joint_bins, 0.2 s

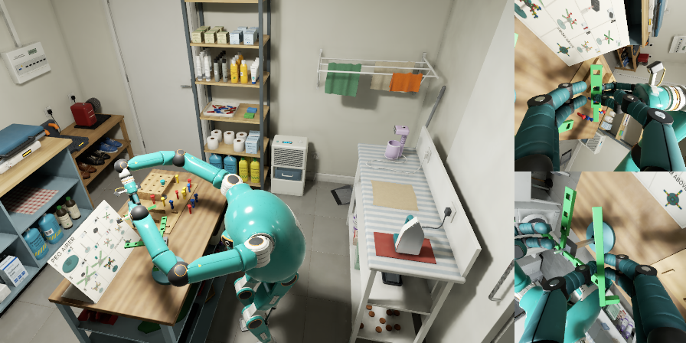R joints 121 71 -83 66 -41 96 -79, 547 -220 1106, -17 54 -83, 24 -79 -56, 5, tips 0 -11 145, 12 11 147, -12 11 147. L joints 111 36 -50 82 -88 62 -4, 568 -145 1155, 25 -76 -60, 15 -58 80, 39, tips 0 28 145, 12 -27 146, -12 -27 146. Torso joints 424. Base. Camera 322 1119 2201, -23 -78 -58, -96 29 -2

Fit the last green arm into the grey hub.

128 128 128 128 128 128 128 0 128 128 128 128 128 128 128 128 128 129 122 125 122 126 128 128 78 128 128 128 128 128 128 128 128 128 128 128 128 128
